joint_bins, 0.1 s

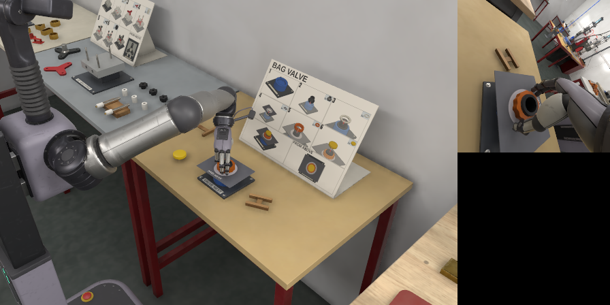R joints 119 29 43 79 117 103 -9, 486 -223 916, 0 0 -100, -74 -68 -1, 65, tips 13 0 104, 20 78 105, 5 78 105, -9 34 56. Torso joints 714. Base. Camera -224 -1060 1766, 53 61 -59, 75 -66 -1

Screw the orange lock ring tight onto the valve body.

136 135 126 148 108 116 106 207 128 128 128 128 128 128 128 128 128 128 128 128 128 128 128 128
